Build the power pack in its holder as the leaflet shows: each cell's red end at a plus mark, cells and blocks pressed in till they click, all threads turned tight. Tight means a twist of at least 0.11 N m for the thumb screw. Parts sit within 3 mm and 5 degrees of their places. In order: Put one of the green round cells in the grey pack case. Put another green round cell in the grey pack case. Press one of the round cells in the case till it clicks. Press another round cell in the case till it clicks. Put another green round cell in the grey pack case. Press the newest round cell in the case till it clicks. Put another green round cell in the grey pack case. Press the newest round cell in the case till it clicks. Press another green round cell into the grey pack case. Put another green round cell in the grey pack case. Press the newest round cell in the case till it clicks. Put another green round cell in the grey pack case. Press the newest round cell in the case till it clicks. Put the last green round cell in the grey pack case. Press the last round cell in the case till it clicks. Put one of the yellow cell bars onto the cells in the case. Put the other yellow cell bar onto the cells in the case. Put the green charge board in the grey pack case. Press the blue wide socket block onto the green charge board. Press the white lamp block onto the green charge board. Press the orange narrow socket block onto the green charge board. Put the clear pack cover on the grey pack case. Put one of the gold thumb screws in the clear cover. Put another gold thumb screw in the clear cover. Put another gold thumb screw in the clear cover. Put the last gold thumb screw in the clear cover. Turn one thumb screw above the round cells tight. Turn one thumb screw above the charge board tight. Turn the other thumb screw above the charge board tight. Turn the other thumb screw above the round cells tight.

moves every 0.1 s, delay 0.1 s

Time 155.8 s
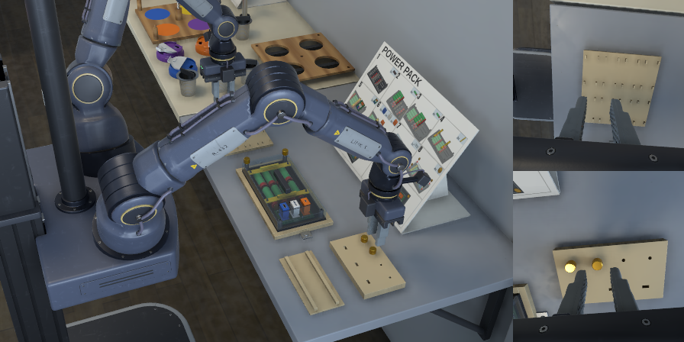C539 R571777536500600500535500406028e511671517 L484766653500600500594500535027e433649638

hold
hold
hold
R498499501
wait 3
R499510500
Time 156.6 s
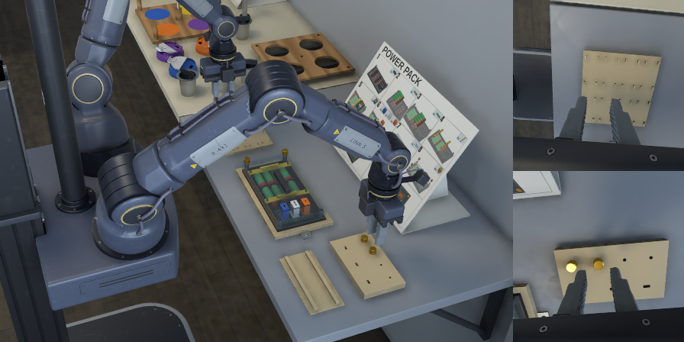C539 R571777536500600500535500406028e511671517 L484766653500600500594500535027e433649638

R499520500
R498525500
R498522499500500500472
R498513500
R499504500
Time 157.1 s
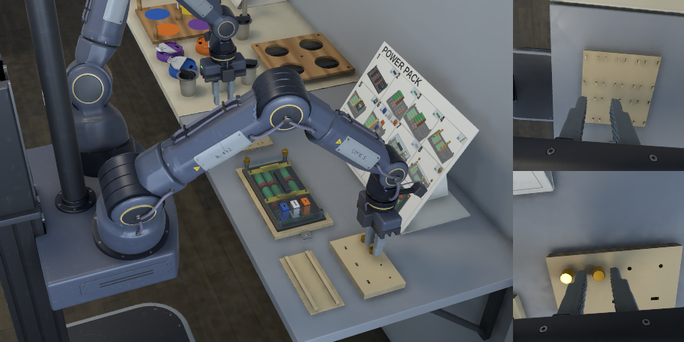C539 R570786536500600500535500406028e514675518 L484766653500600500594500535027e433649638

hold
hold
hold
hold
hold
R499491500
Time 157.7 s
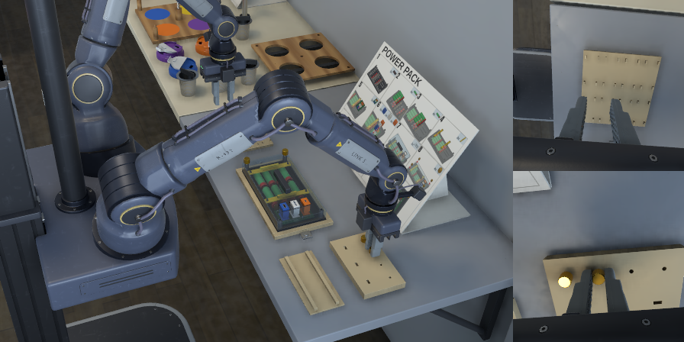C539 R570787536500600500535500406015e514676518 L484766653500600500594500535027e433649638

R499481500
R498466500
R494457501
R480462507
R464476513
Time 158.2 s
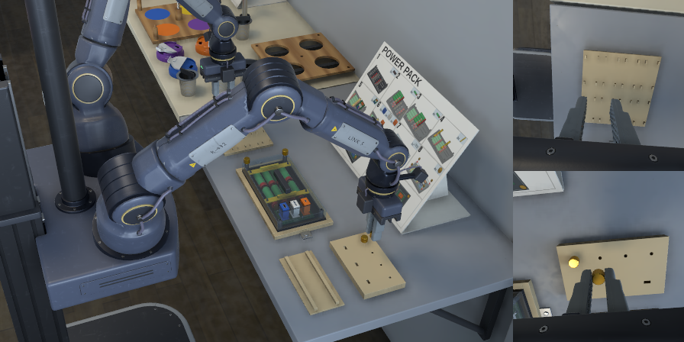C539 R569773537500600500535500406015e510669517 L484766653500600500594500535027e433649638

R452489518
R446496520
R442499521
R442499521
R442499521
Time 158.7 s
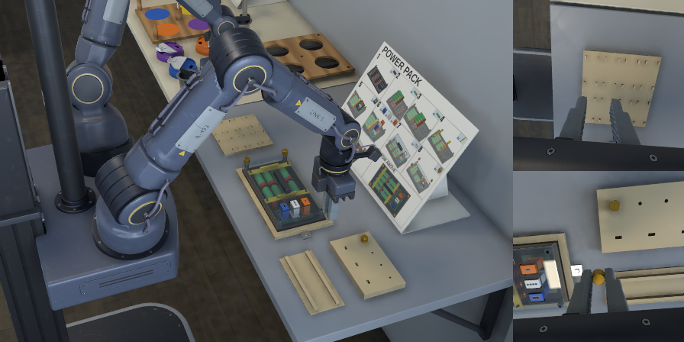C539 R543769547500600500535500406015e496656518 L484766653500600500594500535027e433649638

R444501520
R452507517
R465513513
R481518507
R492518502
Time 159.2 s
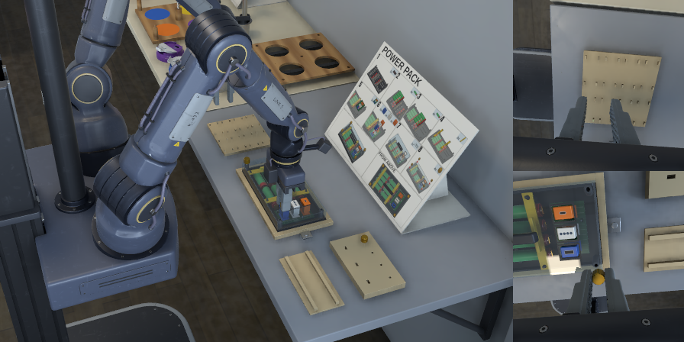C539 R519772557500600499535499406015e486650524 L484766653500600500594500535027e433649638

R499511499
hold
hold
R499499499
R499500499
R499504499
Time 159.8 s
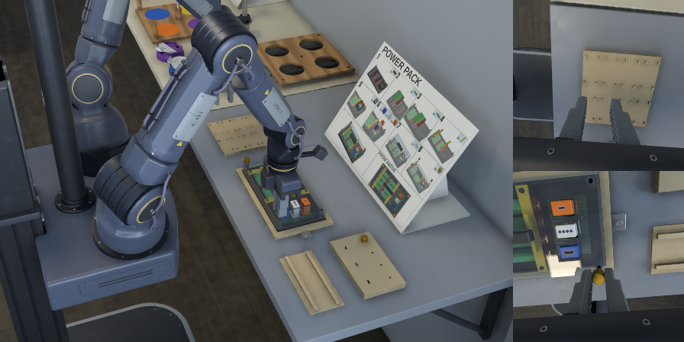C539 R519777557500600500535500406015e489652526 L484766653500600500594500535027e433649638

R500507499
R500508499
R499508499
hold
R499502499
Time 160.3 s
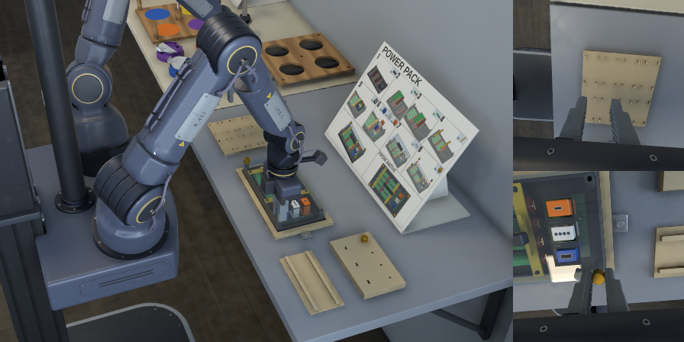C539 R519780557500600500535500406015e491654528 L484766653500600500594500535027e433649638

hold
hold
R499500499500500500513
hold
hold
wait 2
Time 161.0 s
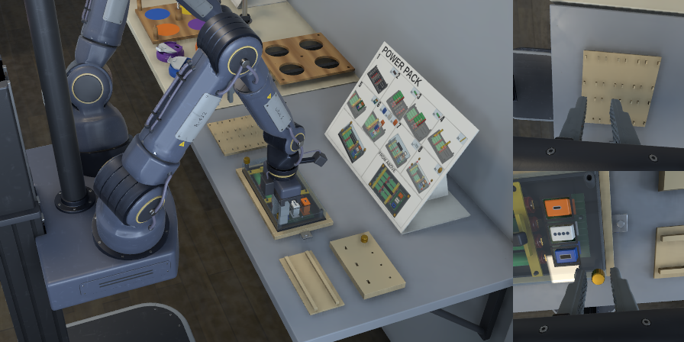C539 R519781557500600500535500406028e491654529 L484766653500600500594500535027e433649638

hold
R500494500
R500485500
R505477499
R514474496
R529480492
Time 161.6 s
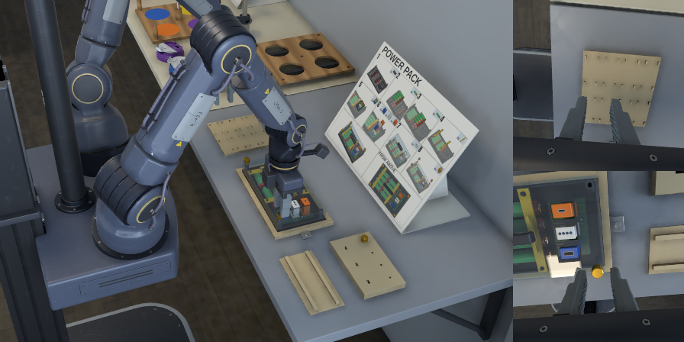C539 R522772556500600500535500406028e488651524 L484766653500600500594500535027e433649638

R547494489
R558506487
R561510485
R562510484
R560510485
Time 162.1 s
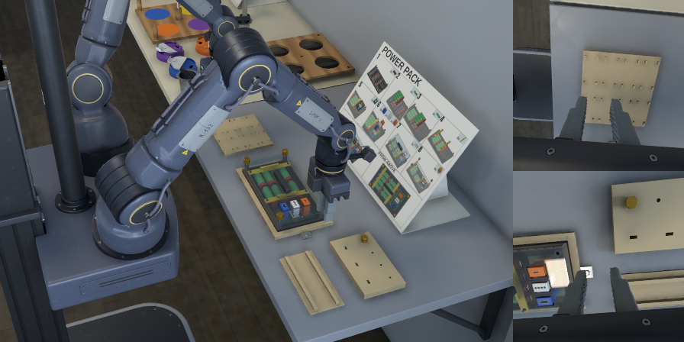C539 R547773550499600500535500406028e498658522 L484766653500600500594500535027e433649638

R551508488
R536505491
R519502496
R507501498
hold
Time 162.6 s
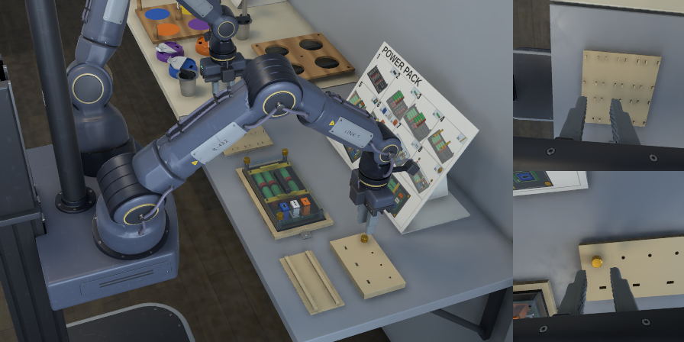C539 R567777545499600500535500406028e509670521 L484766653500600500594500535027e433649638

hold
hold
R499509501
R499519502
R499525502
R499522501500500499472
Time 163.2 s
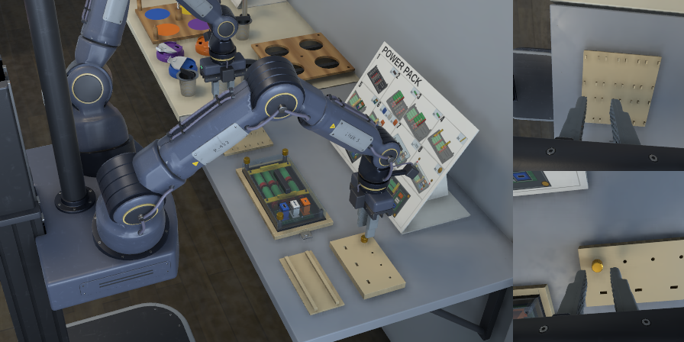C539 R567781545500600500535500406028e511672522 L484766653500600500594500535027e433649638

R499513500
hold
hold
hold
hold
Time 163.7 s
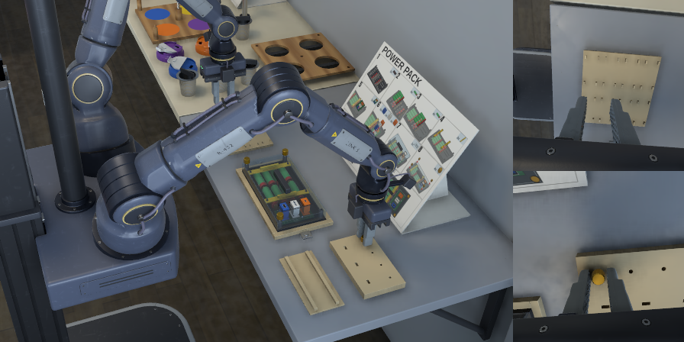C539 R567787545500600500535499406015e513675523 L484766653500600500594500535027e433649638

hold
hold
R499490500 L502501492500495500500
R499480500 L506502482500488500500
R499468500500498500500 L512505465500477500500
R498464500500493501500 L517507451500467500500
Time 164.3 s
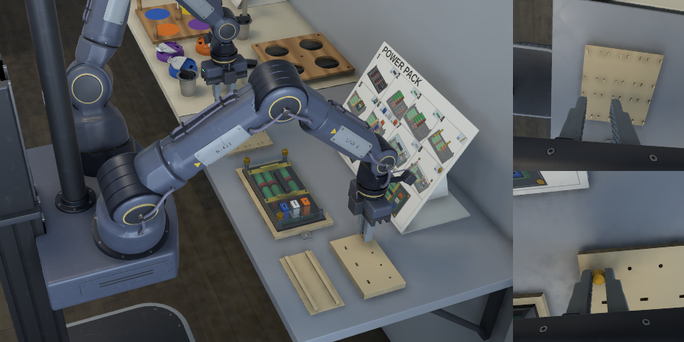C539 R567783546501600500535500406015e512673522 L485766650500600500591500542027e435649637

R495467503500479501500 L522509440500460500500
R491476506500464500500 L523509437500457500500e531503459
R489486508500453500500 L522509438500457500500
R489492508500451500500 L518508446500462500500e524506449
R488496509500449500500 L515507458500470499500e518506452
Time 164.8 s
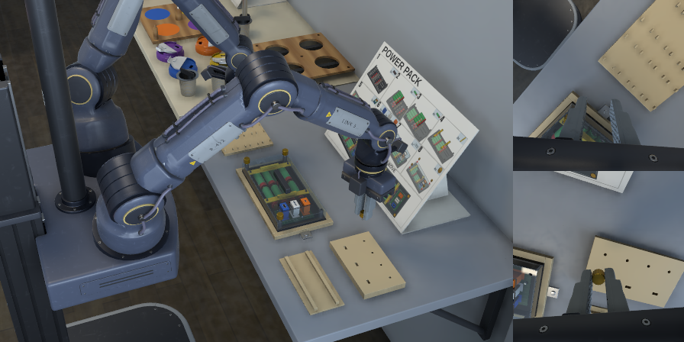C539 R564769548500600500573500432015e507666517 L495771621499600500544500590027e448649618

R488498509500450500500 L510504474500481499500e511505464
R488499509500450500500 L504501489500491499500
R488499510500449500500
R488499510500449500500 L499499500
R488500510500450500500
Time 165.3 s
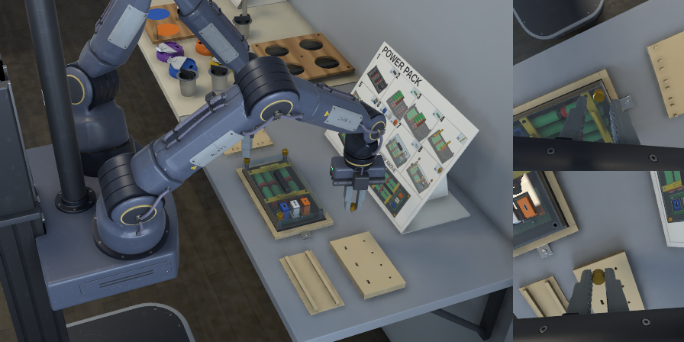C539 R559769553500600500599500516015e507666512 L500773608500600501514499599027e453651602

R488500509500450500500
R488499509500450500500
R488499509500449500500
R489499509500450500500
R489499509500451500500
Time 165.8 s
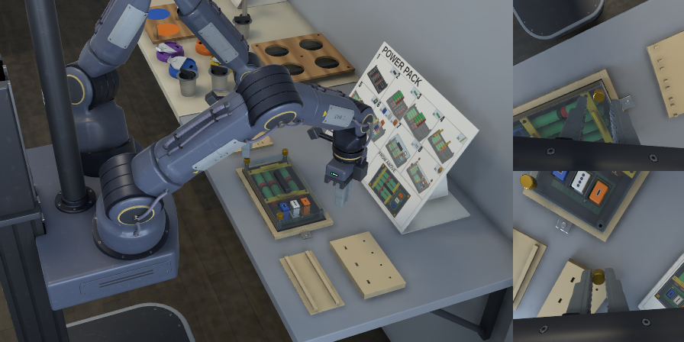C539 R553769558500600500547500588015e509668509 L500773608500600500514500599027e453651602

R488499509500450500500
R488500509500449500500
R488500509500449500500
R489501510501450500500
R489503509501453500500
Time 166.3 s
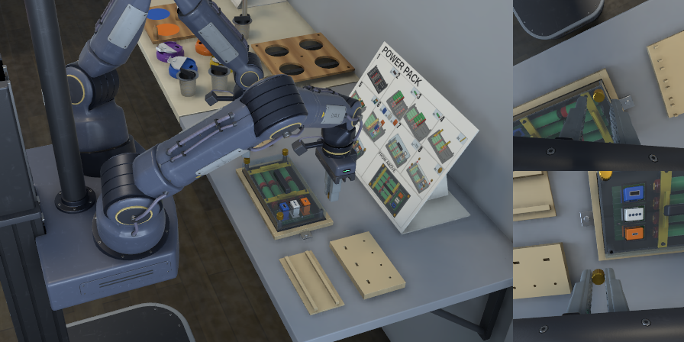C539 R548769562500600499459501591015e511671506 L500773608500600500515500599027e453651602

R490507507500462500500
R492509505499472500500e516527487
R495511504500480500500e523543477
R498514501e518536483
R499513500e509518496
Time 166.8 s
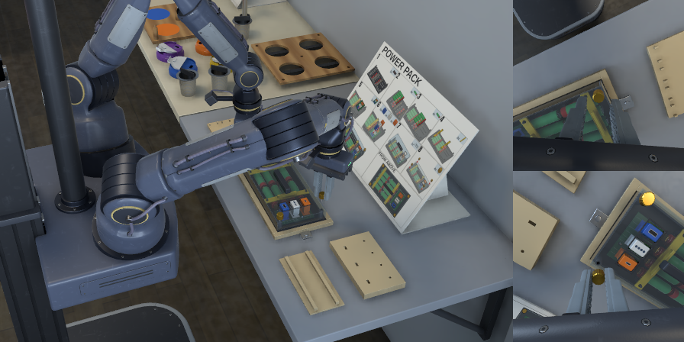C539 R544774566500600500412500548015e518685498 L500773608500600500515500599027e453651602

R498508500500500500500
R499502500
hold
hold
R499503500 L499507500e507505496
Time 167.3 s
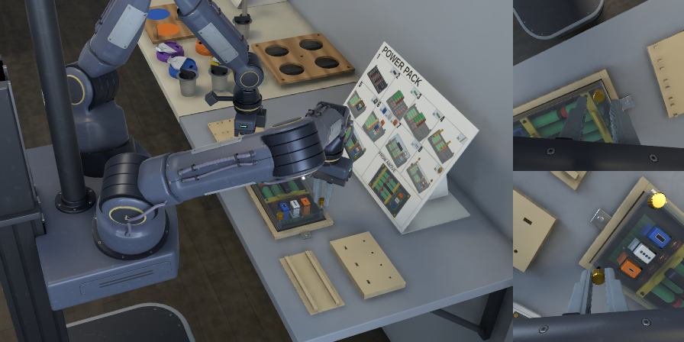C539 R544777566500600500412500547015e519686498 L500773608500600500515500599027e453651602

R499507500 L499514500e513509491
R499509500 L499518500e515511489
R499508501 L499516501e514511490
L498510501e509507494
R499501500 Le504503498
